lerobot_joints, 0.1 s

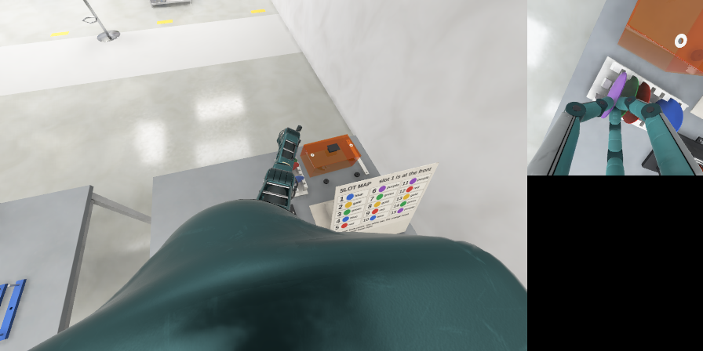R joints 30 38 42 16 -42 141, 574 -292 928, -1 -17 -98, -100 5 0, 4, tips 0 -12 153, 8 5 153, -9 5 152. Torso joints 845. Base. Camera 91 -18 1719, 44 -13 -89, -28 -96 0
{"j1.pos": 30.3, "j2.pos": 38.5, "j3.pos": 41.9, "j4.pos": 15.8, "j5.pos": -41.5, "j6.pos": 140.7, "grip.pos": 3, "thumb_x.pos": 0.0, "thumb_y.pos": -11.7, "thumb_z.pos": 152.8, "index_x.pos": 8.4, "index_y.pos": 4.8, "index_z.pos": 152.8, "middle_x.pos": -8.6, "middle_y.pos": 4.9, "middle_z.pos": 152.4, "t1.pos": 844.8, "forward.pos": 0.0, "left.pos": 0.0, "turn_left.pos": 0.0}

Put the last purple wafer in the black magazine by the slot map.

{"j1.pos": 30.3, "j2.pos": 35.9, "j3.pos": 57.8, "j4.pos": 12.7, "j5.pos": -54.5, "j6.pos": 145.1, "grip.pos": 0, "thumb_x.pos": 0.0, "thumb_y.pos": -9.2, "thumb_z.pos": 151.5, "index_x.pos": 3.3, "index_y.pos": 1.8, "index_z.pos": 151.3, "middle_x.pos": -6.3, "middle_y.pos": 3.6, "middle_z.pos": 151.5, "t1.pos": 844.8, "forward.pos": 0.1, "left.pos": 0.0, "turn_left.pos": 0.0}
